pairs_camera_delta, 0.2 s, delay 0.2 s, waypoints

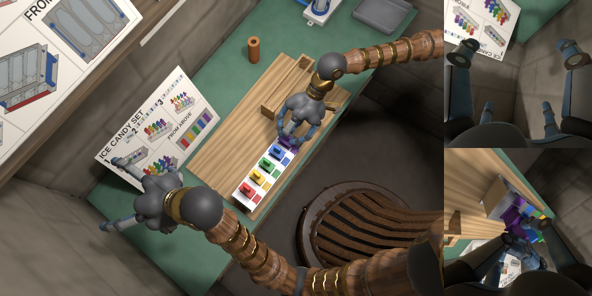R 227 -39 1102, -31 68 66, -59 41 -69, 0, tips 0 36 115, 20 1 180, -1 -4 140, -21 0 180. L -206 124 817, -60 5 80, 48 83 30, 195, tips 0 110 179, 110 0 179, 0 -110 179, -110 0 179. Base. Camera 1211, -11 -31 -94

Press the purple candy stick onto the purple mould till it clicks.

R: position x=+2 y=+6 z=+13 rotation rx=+0.4 ry=+0.9 rz=-0.4 thumb thumb_x=+0 thumb_y=-2 thumb_z=+6 index index_x=-12 index_y=-7 index_z=-6 middle middle_x=+0 middle_y=-3 middle_z=+0 ring ring_x=+14 ring_y=-10 ring_z=-8 | L: position x=-1 y=-1 z=+1 rotation rx=+0.0 ry=+0.1 rz=+0.0 | base forward=+0 left=+0 turn_left=+0.0
